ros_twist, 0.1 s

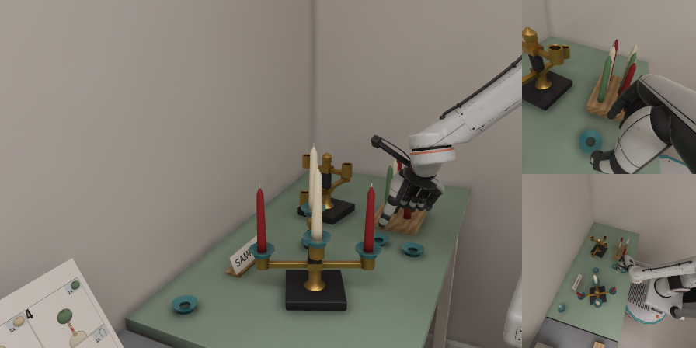R 497 -9 97, 39 2 -92, 2 -100 -1, 43, tips 22 22 177, 22 111 178, 9 62 106, -14 57 94, -30 55 85. Base. Camera 111 1088 627, 55 -76 -34, -82 -58 -3

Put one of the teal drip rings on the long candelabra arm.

twist: {linear: {x: 0.034, y: -0.002, z: -0.090}, angular: {x: 0.00, y: -0.01, z: -0.17}}
gripper: {position: 0.043}
thumb: {thumb_x: 0.000, thumb_y: 0.000, thumb_z: 0.000}
index: {index_x: 0.000, index_y: 0.000, index_z: 0.000}
middle: {middle_x: 0.000, middle_y: 0.000, middle_z: 0.000}
ring: {ring_x: 0.000, ring_y: 0.000, ring_z: 0.000}
little: {little_x: 0.000, little_y: 0.000, little_z: 0.000}
cmd_vel: {linear: {x: 0.000, y: 0.000}, angular: {z: 0.00}}
